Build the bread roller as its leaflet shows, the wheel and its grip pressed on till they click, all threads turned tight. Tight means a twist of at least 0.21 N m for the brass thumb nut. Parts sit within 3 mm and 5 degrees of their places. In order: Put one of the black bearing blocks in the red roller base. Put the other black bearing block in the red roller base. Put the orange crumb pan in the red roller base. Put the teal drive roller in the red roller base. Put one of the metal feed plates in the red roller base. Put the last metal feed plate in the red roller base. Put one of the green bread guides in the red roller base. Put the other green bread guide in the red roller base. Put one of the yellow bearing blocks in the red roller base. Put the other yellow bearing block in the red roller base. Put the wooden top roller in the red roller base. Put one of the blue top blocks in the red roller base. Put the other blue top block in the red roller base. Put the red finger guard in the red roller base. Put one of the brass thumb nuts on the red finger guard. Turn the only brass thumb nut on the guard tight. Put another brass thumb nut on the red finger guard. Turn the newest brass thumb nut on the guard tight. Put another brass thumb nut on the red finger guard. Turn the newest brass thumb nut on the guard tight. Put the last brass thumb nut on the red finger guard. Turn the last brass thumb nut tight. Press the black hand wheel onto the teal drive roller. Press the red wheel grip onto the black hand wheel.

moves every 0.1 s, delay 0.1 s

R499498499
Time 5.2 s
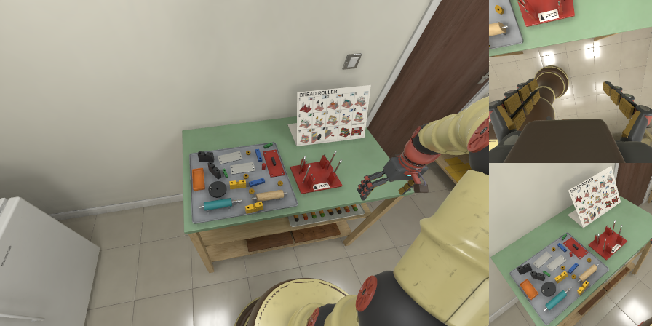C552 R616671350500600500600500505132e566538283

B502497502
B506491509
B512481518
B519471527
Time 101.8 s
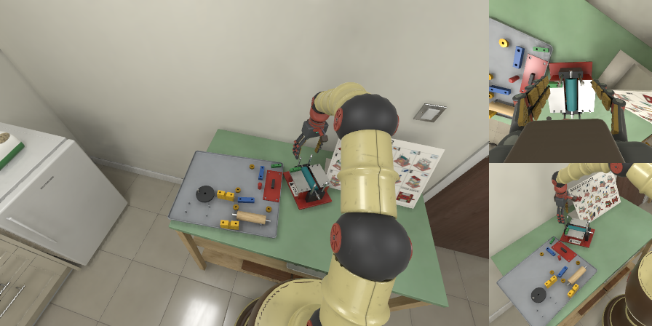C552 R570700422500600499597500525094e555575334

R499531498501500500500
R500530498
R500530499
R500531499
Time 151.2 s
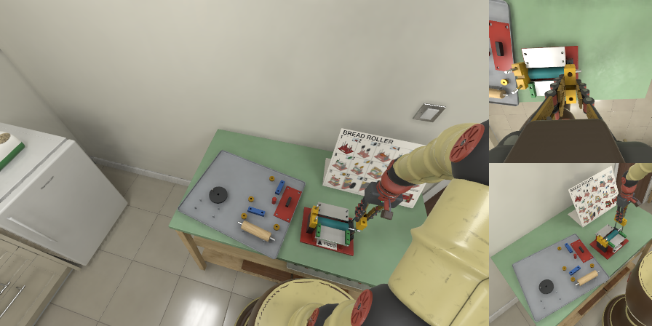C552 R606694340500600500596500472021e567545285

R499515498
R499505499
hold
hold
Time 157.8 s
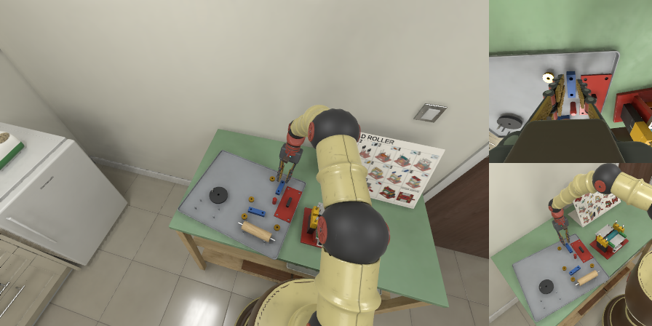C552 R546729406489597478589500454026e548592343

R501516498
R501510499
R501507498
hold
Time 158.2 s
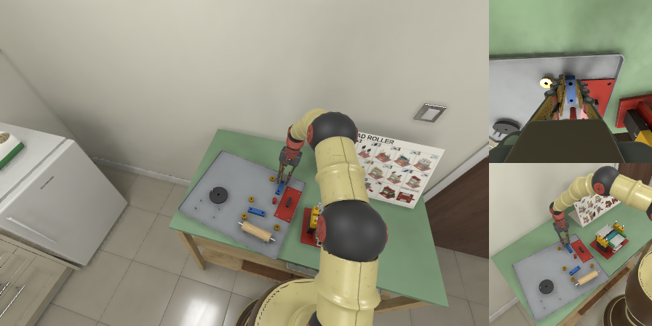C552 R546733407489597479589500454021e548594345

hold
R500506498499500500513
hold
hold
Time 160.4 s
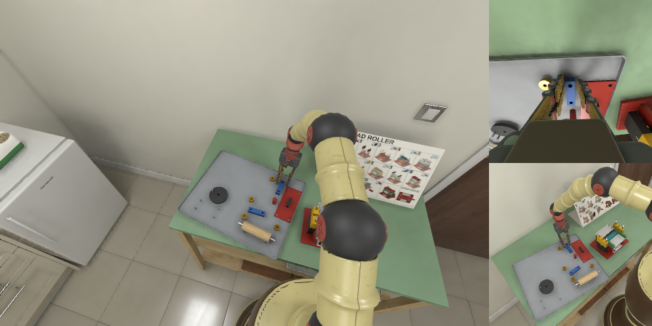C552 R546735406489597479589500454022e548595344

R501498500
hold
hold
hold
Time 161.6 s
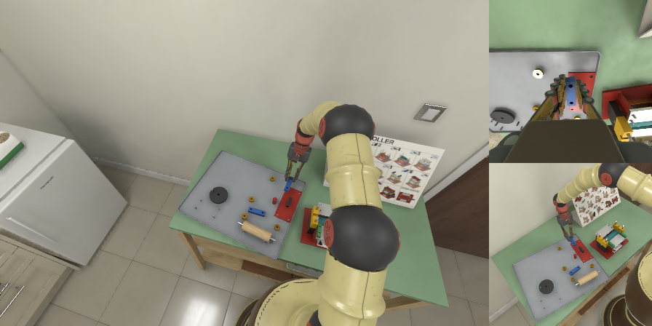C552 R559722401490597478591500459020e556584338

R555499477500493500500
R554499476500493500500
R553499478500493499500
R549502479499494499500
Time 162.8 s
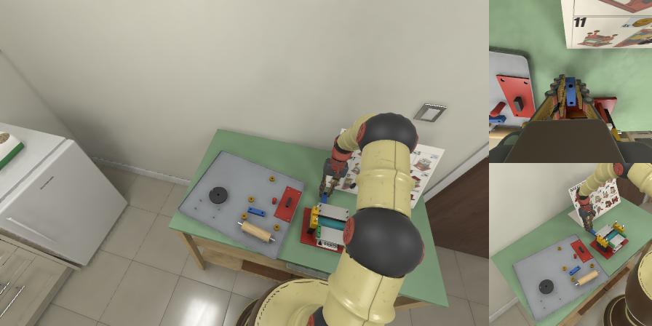C552 R593731386493597477596500472020e572587334

hold
hold
hold
R498498499
hold
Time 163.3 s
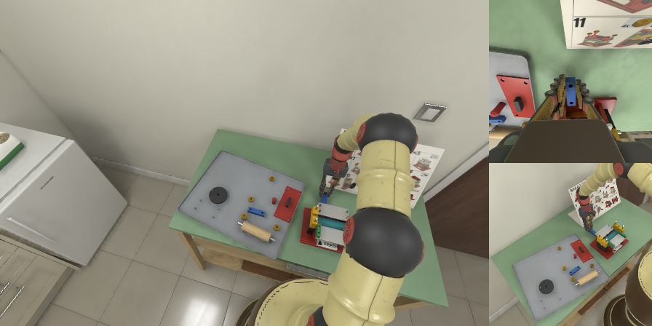C552 R592731387493597477596500472020e572587334

R498498499
hold
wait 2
R497499492500499500500
R496500484
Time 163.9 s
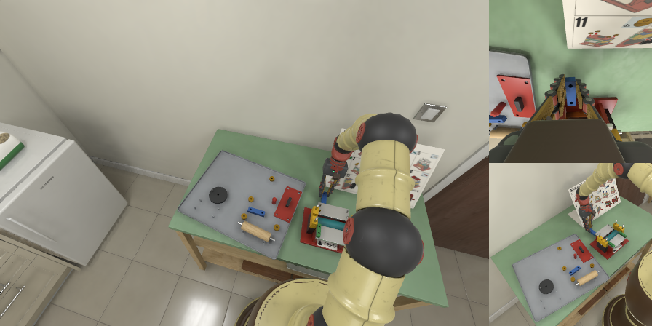C552 R592731386493597476596500472020e572587334

R494500478
R494500477501500499500
R493499476
R493498477
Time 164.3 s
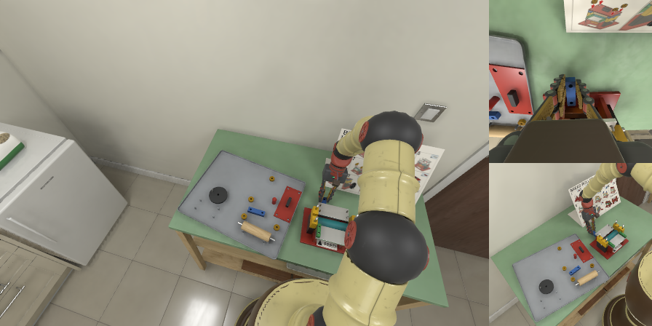C552 R590732378494597478596500473020e571582331

R495498482
R497498488
R499498492
R501498493
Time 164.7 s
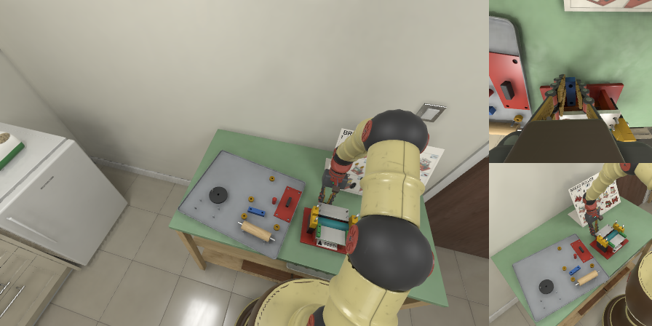C552 R589731372494597478596500473020e571580328

R502499494
R501499494
R501498495
R501498495
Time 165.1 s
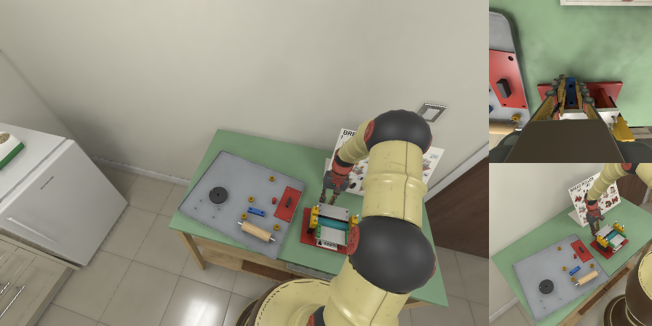C552 R589732370494597477596500473020e571579328

hold
hold
hold
R501498505
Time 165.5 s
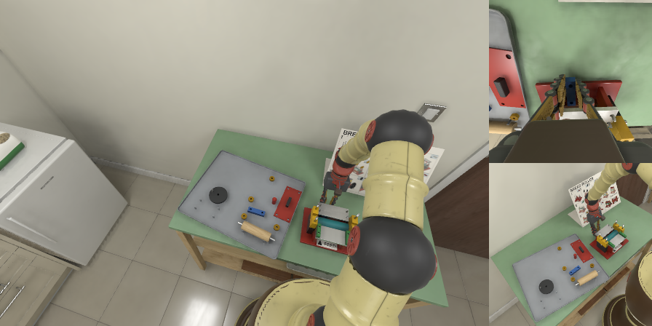C552 R590732370494597477596500473020e571579327

R502498511
R505497520
R506497526
R508496532
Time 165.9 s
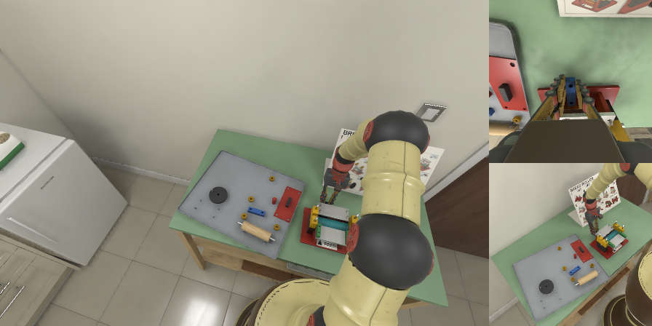C552 R592731377494597477596500473020e572582331

R508494531
R507482523
R505468513
R504455505
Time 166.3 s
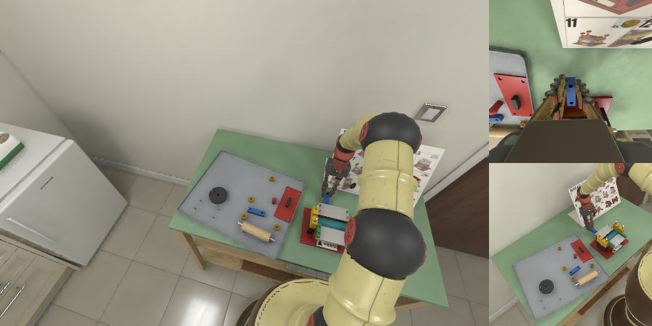C552 R595726386494597477596500473020e572583331

R502452498
R500456487
R498465477
R495480464
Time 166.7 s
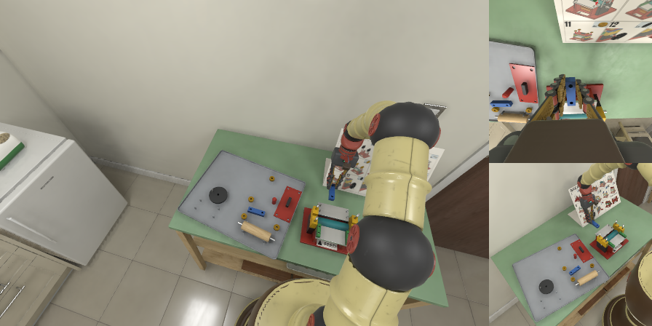C552 R596709383494597478596500473020e571571324

R492492456
R490499450
R491499451
R491499452
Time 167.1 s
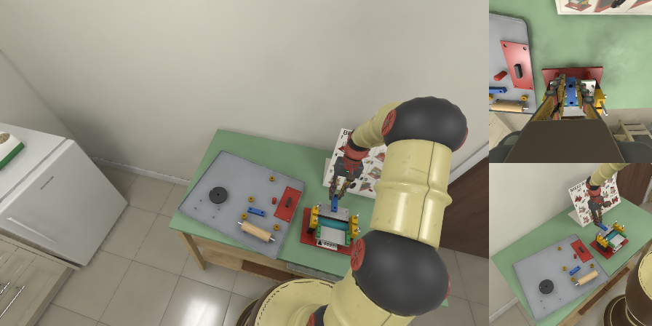C552 R592707366494597478596500473020e569562314

R491500454
R493499463
R494499473
R497498487
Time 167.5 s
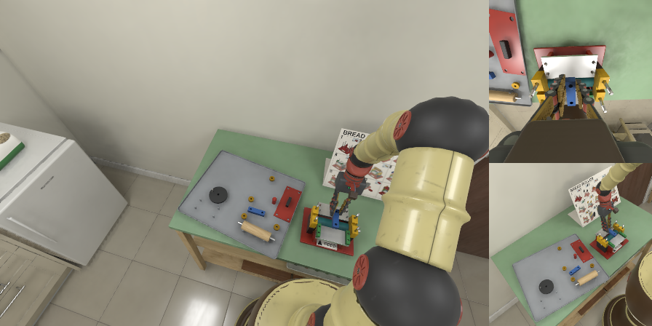C552 R590708351494597478596500473020e567557308

hold
hold
hold
hold
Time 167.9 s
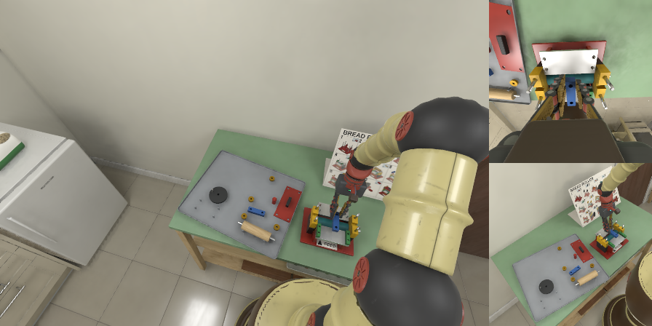C552 R589708350494597477596500473020e567557307

R500498507
R501498518
R503498534
R504498545
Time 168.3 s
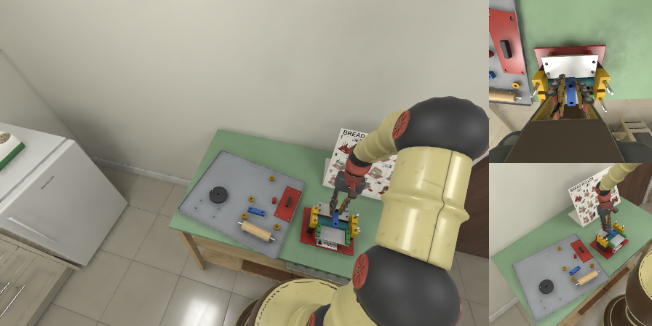C552 R590708357494597477596500473020e568560312

R504498551
R504499551
R504499550
R504503548
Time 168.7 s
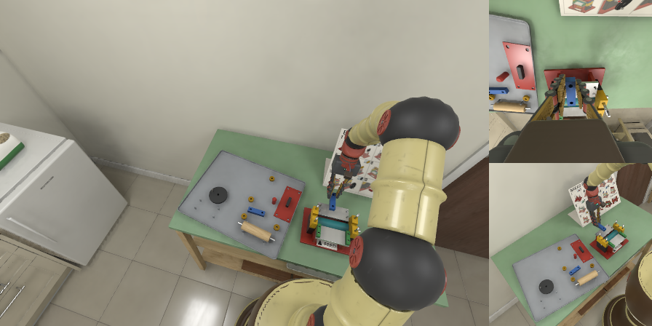C552 R593708377494597476596500473020e569568322

R501517535
R498533520
R496543507
R496544500
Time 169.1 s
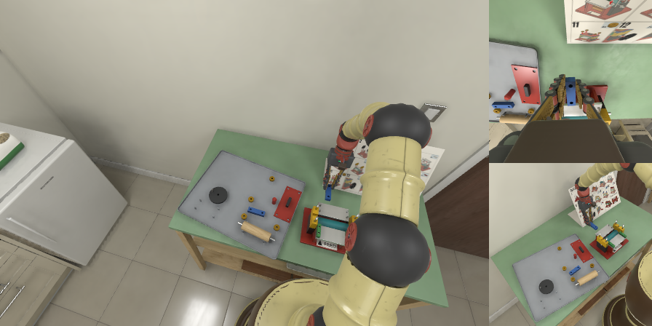C552 R593719388494597476596500473020e570580331

R496536493
R495526487
R494512481
R492504475
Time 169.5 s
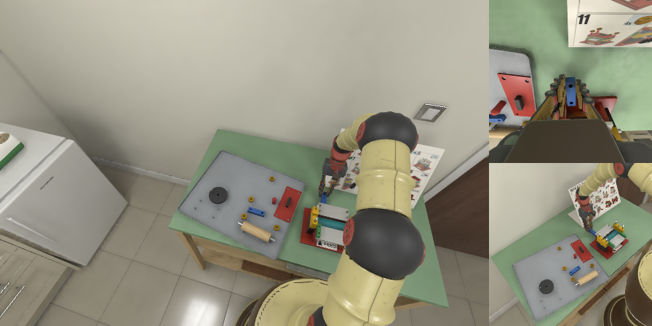C552 R591731384494597477596500473020e571585333

R492499472
R492498473
R493499476
R495499480
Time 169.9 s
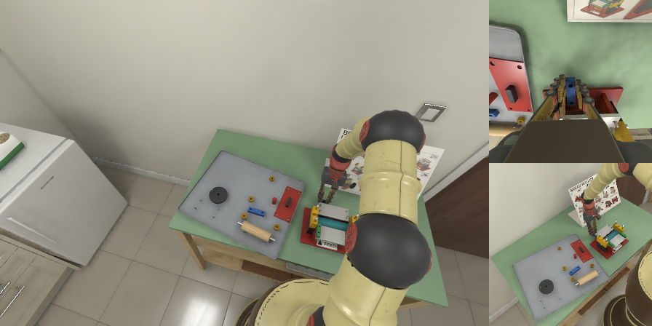C552 R588731375494597478596500473020e570580329

R499499485
R502499491
R504498495
R505498495
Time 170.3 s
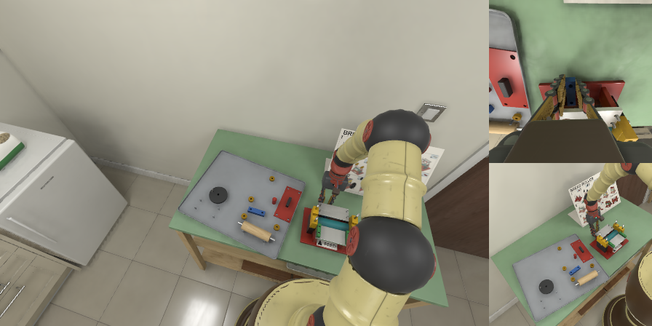C552 R589732370494597477596500473020e571579328

R505498495
R504498496
hold
R500498498
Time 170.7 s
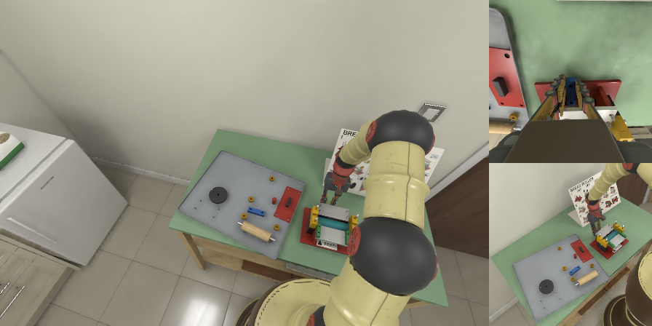C552 R590732369494597477596500473020e572579327

hold
hold
R499498499
R499498500
R500498504
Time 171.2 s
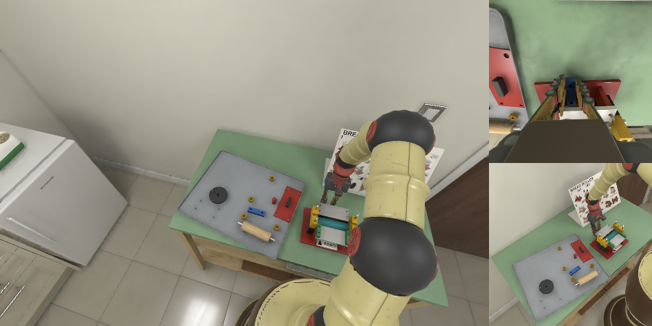C552 R590732369494597477596500473020e572579327

R501498510
R502498518
R502499524
R502499530
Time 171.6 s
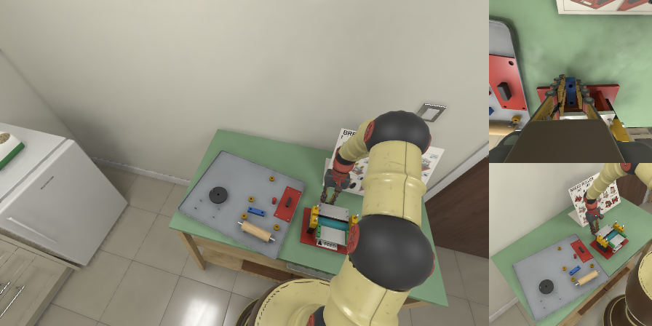C552 R592732376494597477596500473020e572582330

R503498532
R503498532
R503500529
R501505519
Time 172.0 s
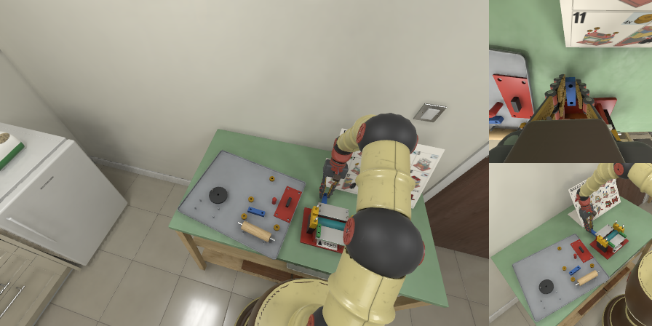C552 R593732388494597477596500473020e572589335

R501510510500500500515
R500511502
R500507500501500500500
R499502498
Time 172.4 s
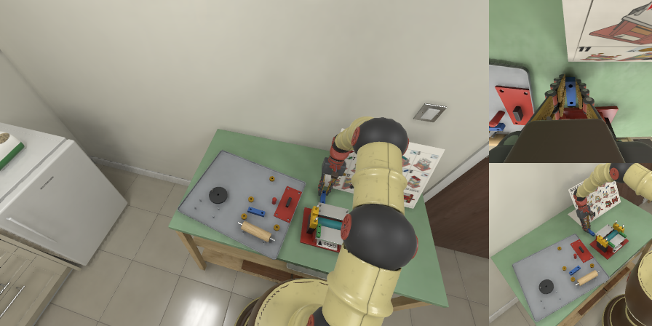C552 R593736391493597476596500473022e573593338

hold
hold
R499499499
hold
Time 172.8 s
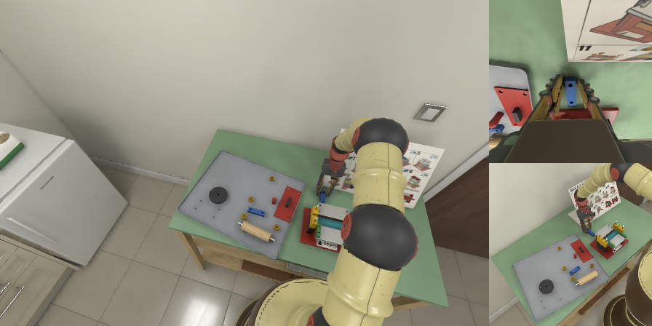C552 R593736391493597477596500473036e573593338

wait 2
R498497493502500499500
R496496487505500498500
R494495481507500498500
R494494479508500498500
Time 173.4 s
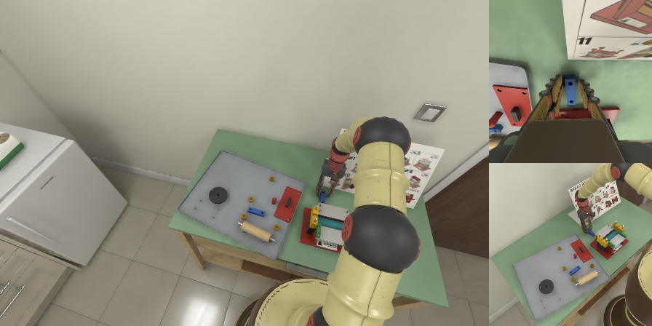C552 R592736388495598481596500473036e572588334

R494496478508500498500
R494498478508500498500
R494500479508500498500
R494501480508500498475
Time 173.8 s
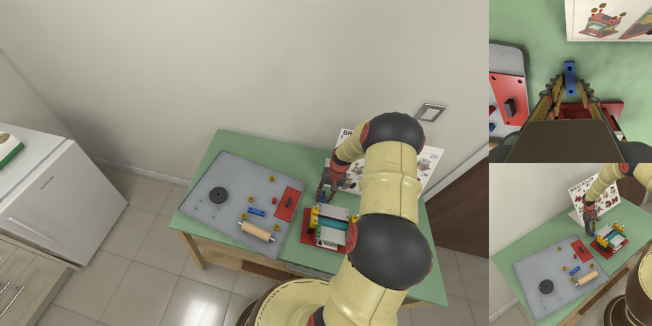C552 R591735380498600492596500473036e570580327

R495503484506500498500
R496503489504500498500
R498502495
R499500498
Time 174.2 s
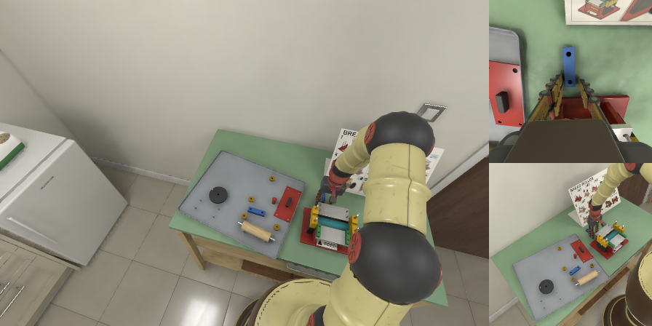C552 R589737375501600500596499473035e569578324

hold
hold
hold
hold
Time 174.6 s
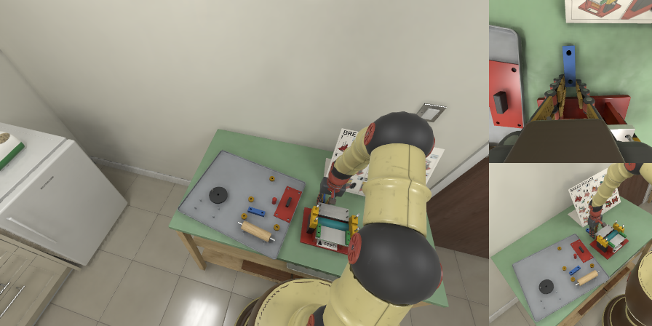C552 R589737375501600500596499473021e569578324

hold
R499490499
R499480499
R499465499
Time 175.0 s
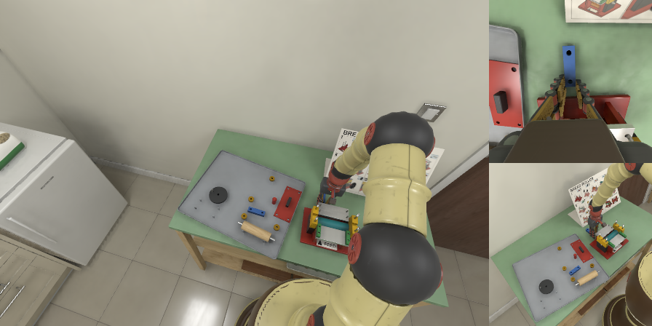C552 R589736375501600500596499473020e569575322

R498455498
R498446499501500500500
R498445496
R497452483500501501500
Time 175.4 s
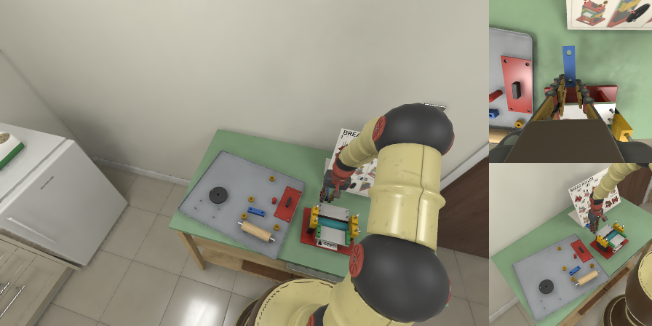C552 R589718375501600502596499473020e565562313

R495465467
R492481453
R491491446500500500500
R491498442
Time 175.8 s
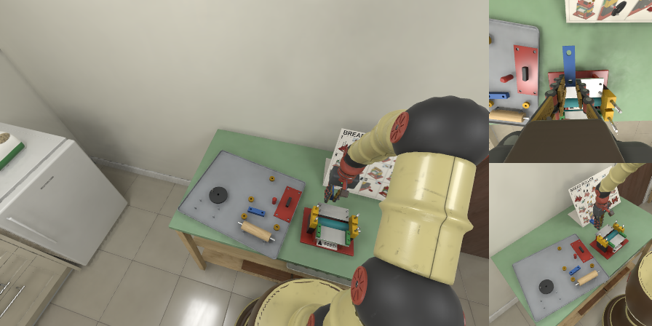C552 R586706362500600502596500472020e562552299

R492498442
R492498442
R491498443
R488499444
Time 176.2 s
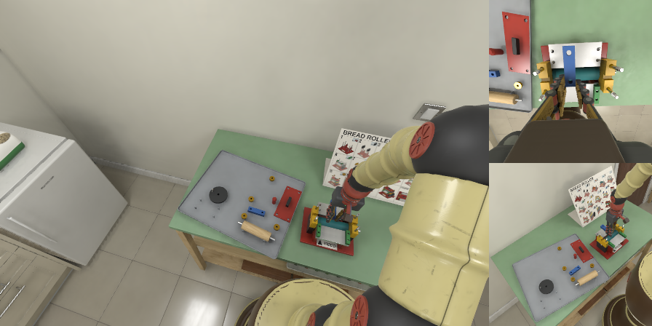C552 R583706339500600503596500472020e559546286

R486499445
R483499448
R481501450
R480504453
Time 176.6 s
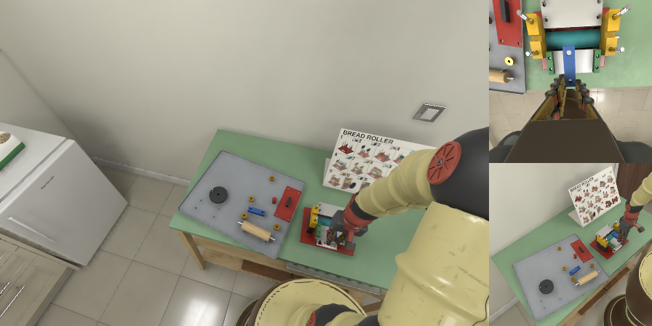C552 R577706318500600503596500472020e555542275

R481509458
R486521473
R491533489
R495541500
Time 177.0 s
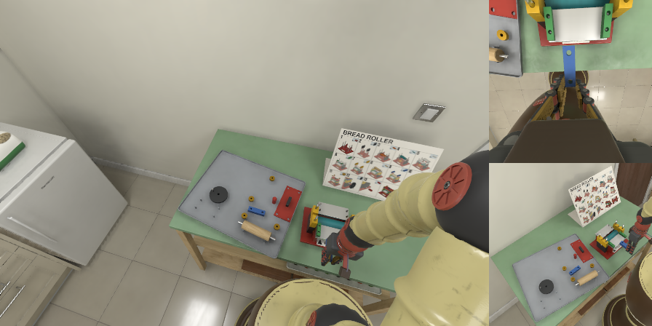C552 R571712306501600502596500472020e556546278

R497540503
R497533502
R497525500
R498516500
